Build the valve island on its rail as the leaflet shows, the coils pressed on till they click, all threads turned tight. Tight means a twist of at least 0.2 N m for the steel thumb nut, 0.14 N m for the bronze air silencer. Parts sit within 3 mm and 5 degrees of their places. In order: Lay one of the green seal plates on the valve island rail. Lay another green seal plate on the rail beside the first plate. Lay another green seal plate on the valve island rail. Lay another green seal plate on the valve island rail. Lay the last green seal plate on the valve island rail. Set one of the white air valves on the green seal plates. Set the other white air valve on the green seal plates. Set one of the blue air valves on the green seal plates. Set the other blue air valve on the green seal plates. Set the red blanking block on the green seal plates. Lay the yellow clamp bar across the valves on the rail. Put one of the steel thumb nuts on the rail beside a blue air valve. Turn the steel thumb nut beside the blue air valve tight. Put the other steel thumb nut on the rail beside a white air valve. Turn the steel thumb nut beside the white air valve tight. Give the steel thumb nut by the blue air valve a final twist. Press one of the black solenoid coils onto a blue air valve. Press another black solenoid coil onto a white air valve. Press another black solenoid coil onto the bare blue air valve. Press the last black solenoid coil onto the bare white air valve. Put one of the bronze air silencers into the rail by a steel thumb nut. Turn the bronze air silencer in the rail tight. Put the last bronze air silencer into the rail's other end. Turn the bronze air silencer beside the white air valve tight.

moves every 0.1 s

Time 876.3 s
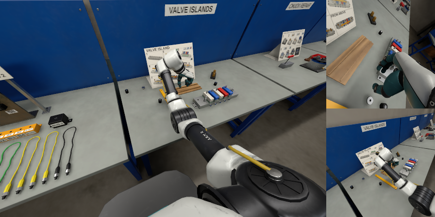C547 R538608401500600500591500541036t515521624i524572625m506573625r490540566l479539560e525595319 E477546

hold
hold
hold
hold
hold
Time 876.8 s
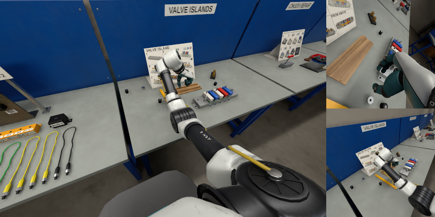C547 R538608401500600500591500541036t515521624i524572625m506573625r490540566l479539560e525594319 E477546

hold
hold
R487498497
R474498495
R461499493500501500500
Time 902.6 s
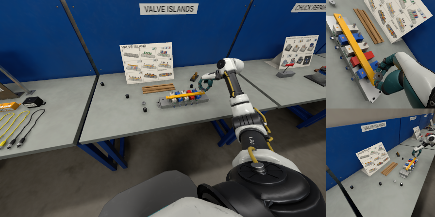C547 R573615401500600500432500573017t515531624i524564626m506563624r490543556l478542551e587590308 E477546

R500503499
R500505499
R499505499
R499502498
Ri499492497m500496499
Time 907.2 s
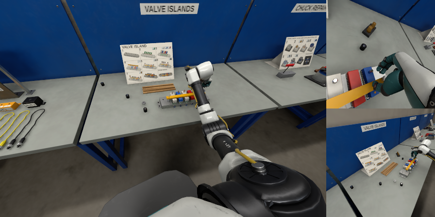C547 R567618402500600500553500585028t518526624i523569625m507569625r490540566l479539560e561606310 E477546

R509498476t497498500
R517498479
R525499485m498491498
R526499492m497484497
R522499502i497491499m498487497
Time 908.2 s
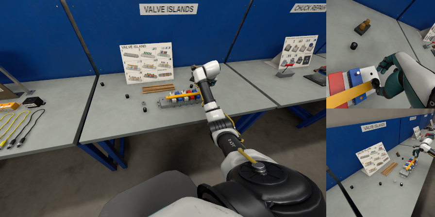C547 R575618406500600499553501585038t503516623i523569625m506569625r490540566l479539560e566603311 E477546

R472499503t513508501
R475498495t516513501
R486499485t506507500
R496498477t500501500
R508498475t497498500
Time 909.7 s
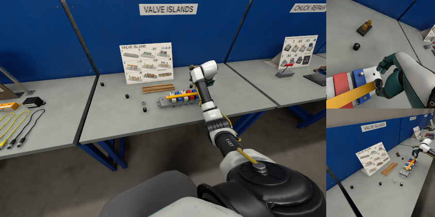C547 R572618406500600499553501585039t507516625i524569625m507569626r490540566l479539560e563603312 E477546

R475498495t516512500
R485499485t506507499
R496499477t500501500
R508498475t497499500
R517498479t497498500
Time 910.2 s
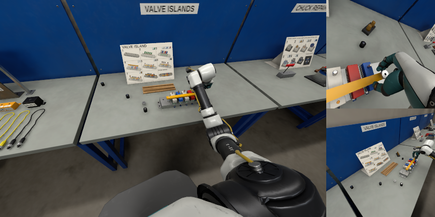C547 R569618398500600501553499585034t516525624i524569625m509581628r490540566l479539560e565608306 E477546

R525499485m498491498
R526499492m497484496
R522499502i497491499m498487496
R514499513i498491499m499498500
R502498521i500498499m500502501
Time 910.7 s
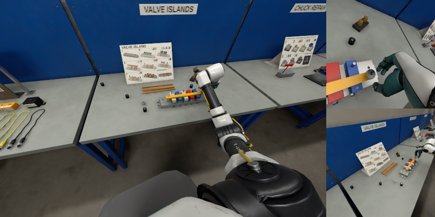C547 R579618400500600500553500585028t515524624i523568625m506566624r490540566l479539560e574605306 E477546

R492499522i500501500m501504501
R482499517
R475498512t505504500
R472498503t513507500
R475498496t516513500
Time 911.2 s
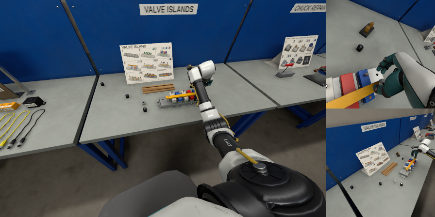C547 R569618406500600500553500585032t515523624i523569625m507570625r490540566l479539560e561604312 E477546

R486499494t506507500
Rt500501500
Rt497498500
Rt497498500
hold
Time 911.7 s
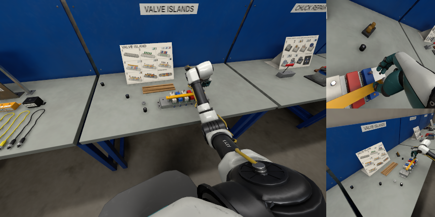C547 R567618404500600500553500585030t515525624i523569625m507570625r490540566l479539560e560605311 E477546

hold
R498498489
R500498479
R508498477
R517498480m499497500
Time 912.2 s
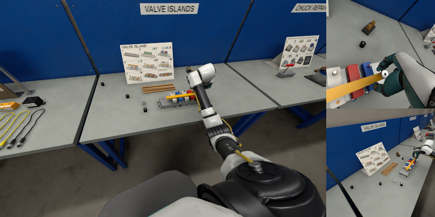C547 R569618398500600501553499585035t515525624i523569625m509581627r490540566l479539560e565608306 E477546

R525499485m498490498
R526499492i500498500m497484497
R522499502i498491499m498488497
R514499513i498491499m499499500
R502498521i499498499m500502500
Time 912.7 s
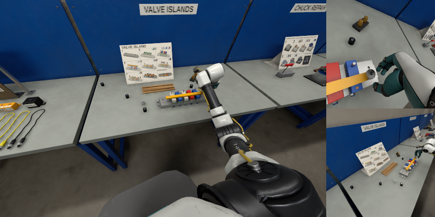C547 R579618400500600500553500585028t515524624i523568625m505567625r490540566l479539560e574605306 E477546

R491499522i500501500m501503501
R482499517
R476498512t505504500
R473498503t513507500m500501500
R474498495t516513500
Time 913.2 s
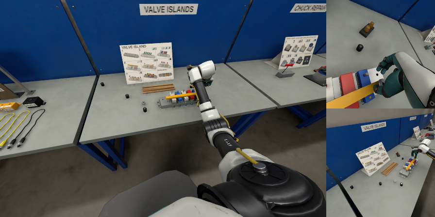C547 R570618406500600500553500585034t512520625i524569625m506569625r490540566l479539560e561604312 E477546

R485499485t506507500
R496499477t500501500
R509498476t497498500
R517498479
R525499485m498491498
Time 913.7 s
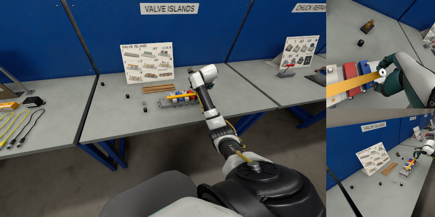C547 R570618397500600501553499585036t516525624i524571626m508582627r490540566l479539560e569608304 E477546

R526499492m497484497
R522499502i497491499m499487497
R513498513i498492499m500498500
R502498521i500498500m500502501
R492499522i500501500m500504501
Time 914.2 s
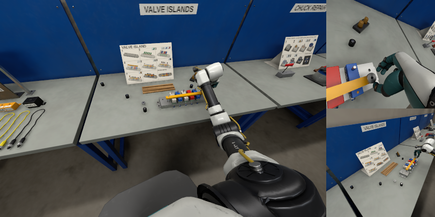C547 R578619403500600500553501585030t514523624i523568625m506568625r490540566l479539560e571604308 E477546

R483499518
R476498512
R472499503t513508501
R474498495t517513501
R485499484t507508500
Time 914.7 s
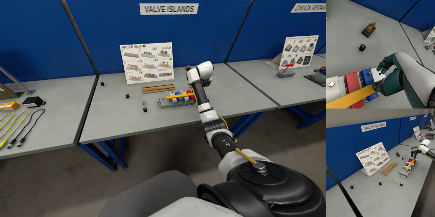C547 R567619404500600500553500585029t518525625i523569625m506570625r490540566l479539560e560605311 E477546

R497498477t500501500
R508498476t497498500
R517498479
R525499484m498491498
R526499492m498484497
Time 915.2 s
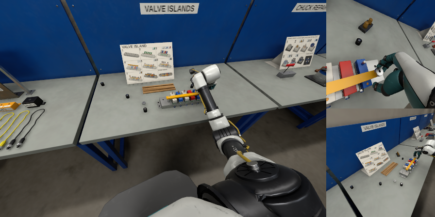C548 R574619396500600501553499585035t516524625i526577626m506572626r490540566l479539560e572608303 E477546

R522499502i497491499m500488497
R513498513i498491499m500498500
R502498521i500498500m500502501
R492499523m500504501
R482499518i501502500
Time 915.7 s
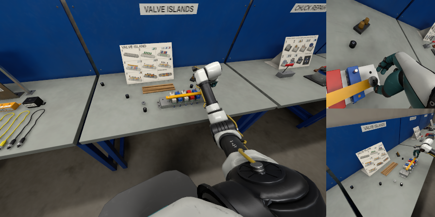C547 R577619404500600499553501585035t507518625i523568625m506569625r490540566l479539560e569604309 E477546

R476498511
R473499503t513508500
R475498495t515513500
R485499484t506507499
R496499477t500501500
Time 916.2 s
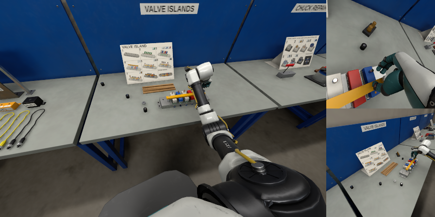C547 R567619402500600500553500585028t518526624i524569625m506570625r490540566l479539560e561606309 E477546

R508498476t497499500
R517497479t497498500
R525499485m498491498
R526499492m498484497
R522499502i497491499m499488497
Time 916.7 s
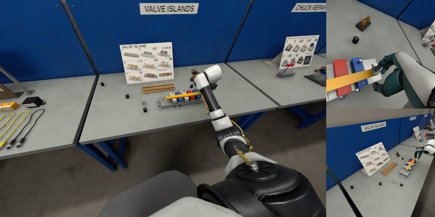C547 R577619396500600500553500585031t515524624i525572626m506568625r490540566l479539560e574607303 E477546

R514498513i497491499m500498500
R502498521i499498500m500502501
R491499522i500501500
R482499517m500502500
R476498512t505504500
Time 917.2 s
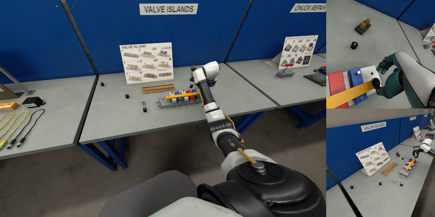C547 R575619406500600499553501585037t503517624i523569625m506569625r490540566l479539560e566603311 E477546

R473499503t513507501
R474498495t517513500
R485499484t506507499
R496498477t500501500
R508498476t497498500
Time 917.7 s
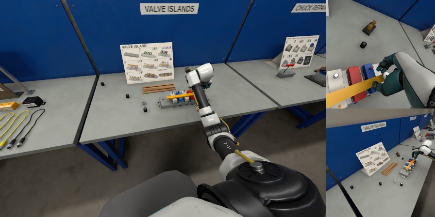C547 R567619400500600501553499585031t517526624i524569625m507574626r490540566l479539560e563608307 E477546

R517498479
R525499485m498491498
R526499492m497484497
R522499502i497491499m499487497
R514499513i498492499m500498500
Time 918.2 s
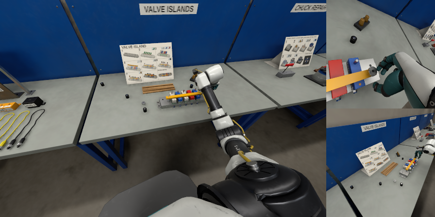C547 R578619398500600500553500585028t515524624i524569625m506566624r490540566l479539560e575606304 E477546

R502498521i500498500m501502501
R492499522i500501500m500504501
R482499517m500502500
R476498511t505505500i500501500m500501500
R472498503t512508501
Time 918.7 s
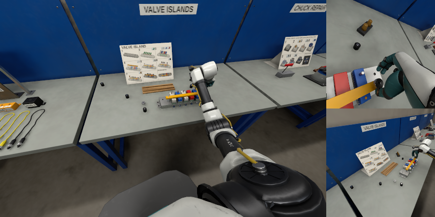C547 R572619406500600500553501585038t509516624i523569625m506569625r490540566l479539560e563604312 E477546

R475498497t515513500
R486500495t505507499
Rt500501500
Rt498498500
R500497497t498498500
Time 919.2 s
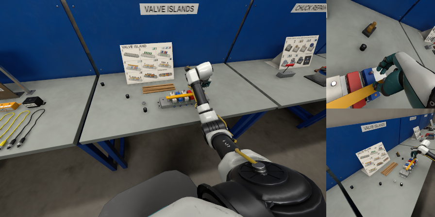C547 R567619405500600500553500585029t516525624i523569625m506569625r490540566l479539560e560605311 E477546

hold
R499498497
R499498489
R500498480
R508498477
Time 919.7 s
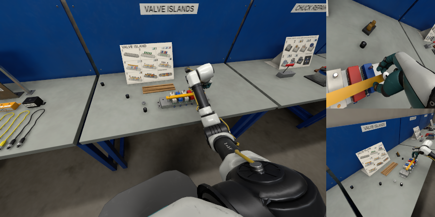C547 R567619400500600501553499585032t516525624i523569625m508575627r490540566l479539560e563608308 E477546

R517498480
R525499485m498490498
R526500492m497484497
R522499502i497491499m499488497
R514498513i498491499m500498500
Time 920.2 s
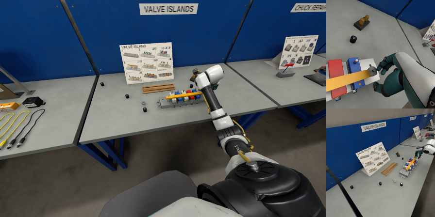C547 R578619398500600500553500585028t516525624i523569625m506566624r490540566l479539560e575606304 E477546

R502498521i500498500m500502501
R491499522i500501500m500504501
R482498517
R476498512i500501500
R472498503t512507501
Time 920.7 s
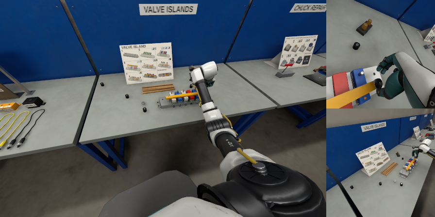C547 R572619406500600499553501585039t502515624i523569625m506570626r490540566l479539560e563603312 E477546

R473498495t517511501
R484499485t510508500
R496499478t501501500
R509498476t498499500
R518498479
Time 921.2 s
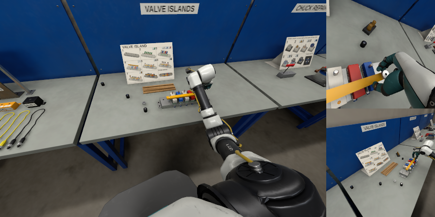C547 R569619398500600501553499585034t516525624i523569625m509580628r490540566l479539560e566608306 E477546

R526499484t498499500m498491498
R527498491m497484497
R527499500m496481496
R519498510i497492499m498491497
R504498520i499498500m500501500
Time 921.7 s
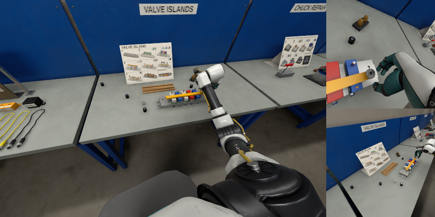C547 R579619400500600500553500585027t515525624i523569625m506565624r490540566l479539560e574605305 E477546

R491499523
R480499519i500501500m501503501
R474498512
R472498503t512505501
R472497496501498501500t517506501
